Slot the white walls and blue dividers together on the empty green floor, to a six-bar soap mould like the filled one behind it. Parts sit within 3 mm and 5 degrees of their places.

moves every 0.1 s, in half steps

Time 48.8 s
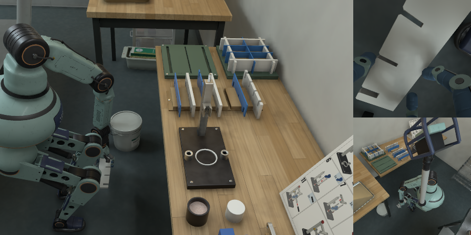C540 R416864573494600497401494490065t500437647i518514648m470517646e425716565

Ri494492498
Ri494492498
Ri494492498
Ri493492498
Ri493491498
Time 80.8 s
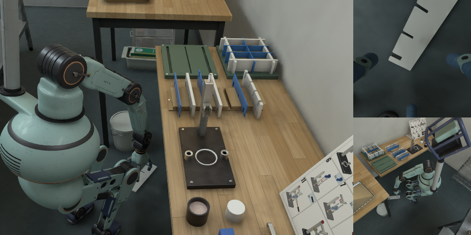C540 R469863562493599492586501449105t500439647i553530647m448530647e457718547

R500540500e511536514
R501538502e511534514
R500540500e511536514
R501538502e511534514
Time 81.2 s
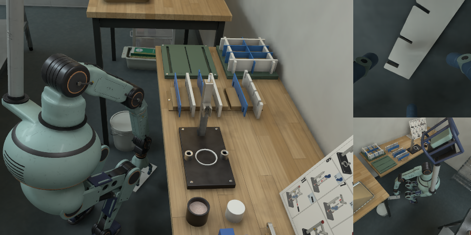C540 R469871563494599492586501449105t500439647i553530647m448530647e460725550

R500538500e511534514
R501530502e512526516
R501522502e510518513
R500514500e504512505
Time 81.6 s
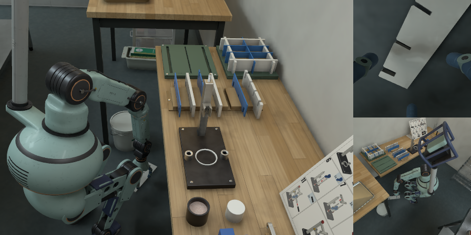C540 R469878563494599492586501449105t500439647i553530647m448530647e462731553

hold
hold
R498512504506500495500
R499522508511498492500
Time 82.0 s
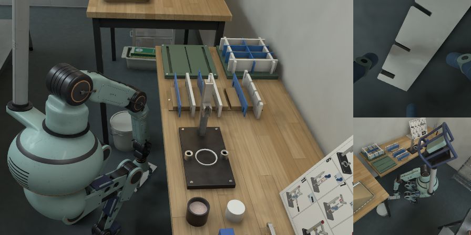C540 R469880563495600493586501449105t500439647i553530647m448530647e462732553

R498526507511498492500
R500524503510500493500
R499522498506500495500
R500520500
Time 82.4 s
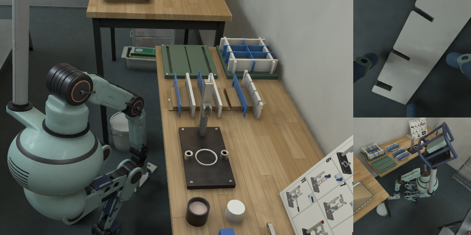C540 R469885564500600500586500449105t500439647i553530647m448530647e459737550

R500518500
R500514500
hold
R500504500
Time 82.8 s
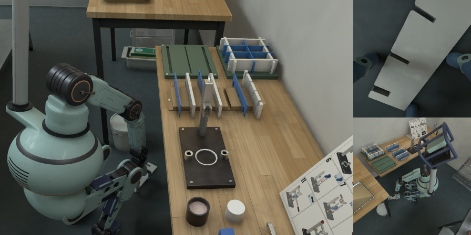C540 R469887564500600500586500450105t500439647i553530647m448530647e457740548

Rm499501500
hold
Rt500512500
Rt500518500
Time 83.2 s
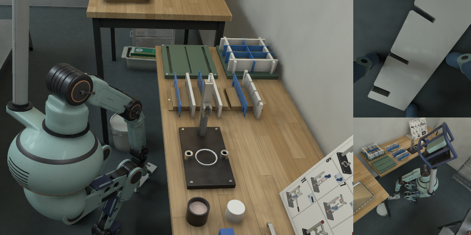C540 R469887564500600500586500450103t500442647i553530647m447529646e457740548

Rt500512502
Rt500509502
Rt500507502
hold
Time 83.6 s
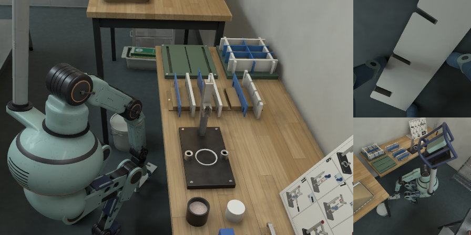C540 R468887565499600501587501450098t500451649i553531647m447531647e457740549

hold
hold
hold
hold
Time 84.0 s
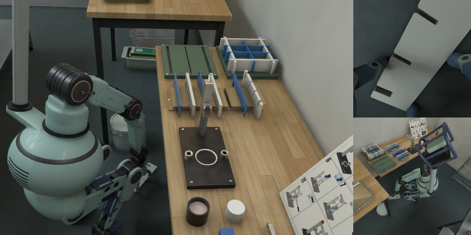C540 R468887565499600501587501450098t500452649i553531647m447531647e458740549

R505504496
R506502495500500500500
hold
hold
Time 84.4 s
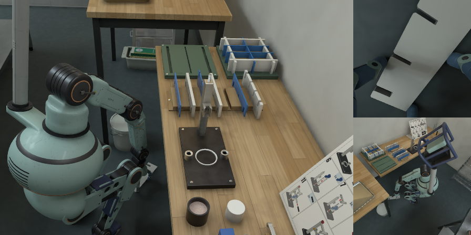C540 R469887565498600501587503450098t500452650i553531647m447531647e458740548

hold
Rt500519497
Rt500515500
hold
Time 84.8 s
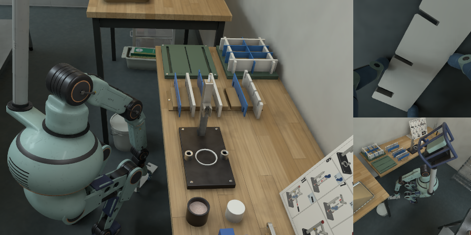C540 R469887565498600501587503450097t500455650i553532647m447533646e458740548

Rt500511500i500497500m500497500
Rt500510499m500496500
R504502495499502498500
Rm501496500
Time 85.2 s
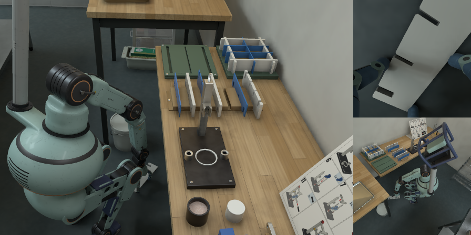C540 R469887565497600501586503450097t500456650i553533647m447533646e458740548

Ri499496500
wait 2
R504500495
R504498495502500499500
R504496495
R501494494
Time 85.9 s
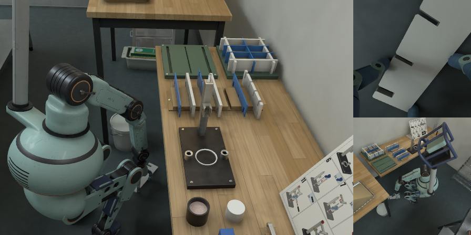C540 R469887564497600502587504450096t500456650i553533647m447533646e459739548

hold
hold
hold
Rt500514499
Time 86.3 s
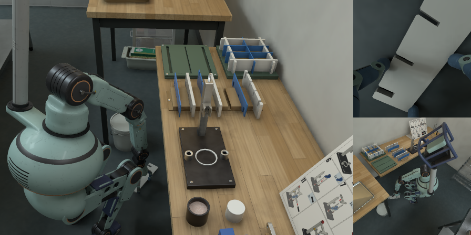C540 R469886564498600502587503450096t500457650i553533646m447534646e459739548

Rt500513500
Rt500512500
Ri499494500m501494500
R500500500t500510499
hold
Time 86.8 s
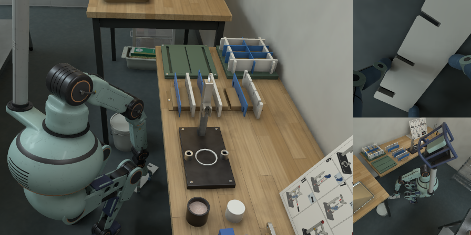C540 R469886564498600502586503450096t500458652i553534646m447534646e459739548

Rm502494501
hold
hold
Rt500507499i499496500m501496500
Rt500502500i500499500m500499500
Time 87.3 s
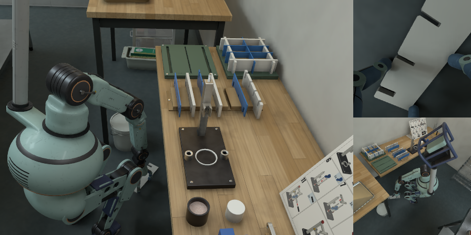C540 R469886564498600502587503450095t500458652i553533646m447534646e459738549

Rt500499500i501501500m499501500
Rt500497499i503502500m497502500
Rt500495499i505503500m495502500
Rt500480494i515507500m485506500
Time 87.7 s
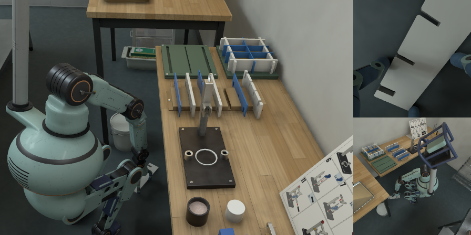C540 R469886564498600502586503450105t500453651i557536646m443536646e459738548

Rt500477495i515507500m486505500
Rt500486496i508502500m493502500
Rt500497499i498497500m503497500
Rt500502500i493495500m507495500
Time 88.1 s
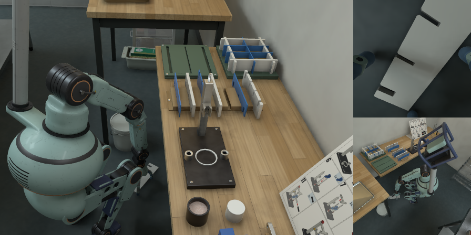C540 R469886564498600502586503450128t500436646i566538646m435538647e459739548

Rt500502500i492495500m508495500
Ri492495500m507495500
Rt500501500i492495500m507496500
hold
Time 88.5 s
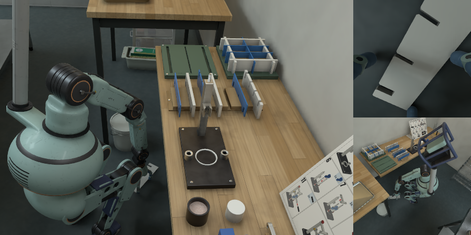C540 R469886564498600502586503450112t500438646i556532646m444533646e459739548

Rm503498500
Ri498499500
Rm501499500
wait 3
R510490497498502497500
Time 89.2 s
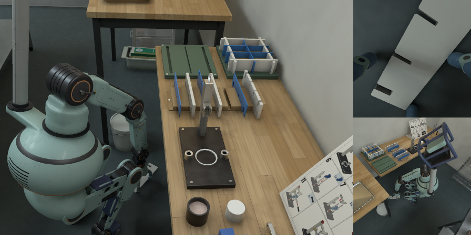C540 R469886564498600502586503450109t500438646i554531646m446531646e459739548

R522482499496502495500
R526484515
R523492530
R520498533
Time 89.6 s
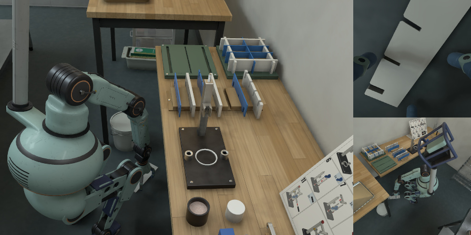C540 R474883567500600501586500449109t500438646i554531646m446531646e461736550

R516504525
R508504514
hold
hold
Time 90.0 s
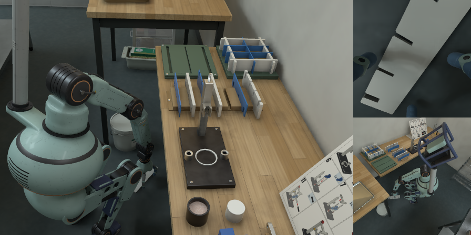C540 R476883570500600500586500449109t500438646i554531646m446531646e459739549

hold
R496508501499502498500
R492516503
R493518500500502500500
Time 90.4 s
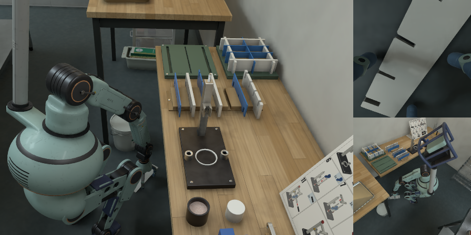C540 R475886571500600500586499448109t500438646i554531646m446531646e457741547

R498516501
hold
hold
hold
Rt500504500i495497500m505497500
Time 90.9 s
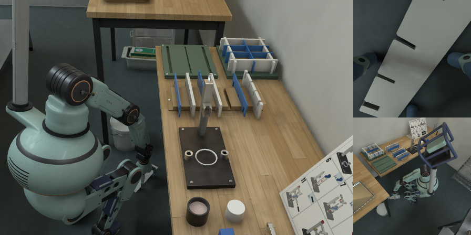C540 R475887571500600500585500448108t500438646i554531646m446531646e455744545

hold
Rt500504500i495497500m505497500
Ri495497500m506497500
Rt500502500i495497500
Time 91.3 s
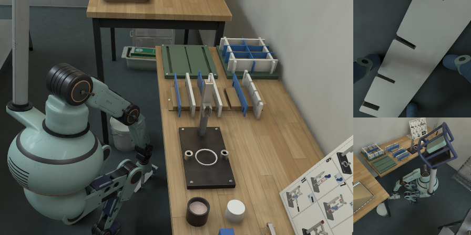C540 R475887571500600500585500448097t500442646i547528646m451528646e455744545

Rt500502500i495497500m506497500
Rt500503500i495497500m505497500
Rt500504500i495497500m505497500
Ri495497501m505497501
Rt500499501i496497501m505497501
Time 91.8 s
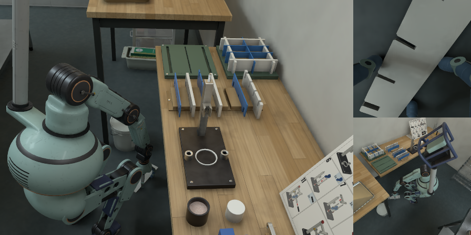C540 R475887571500600500585500448087t500446646i542525646m455526646e455744545

R499502498t500498500i500500501
hold
Rm504498500
Rm504498500
Rm501500500
R499502498t500506500i494497499m506497500
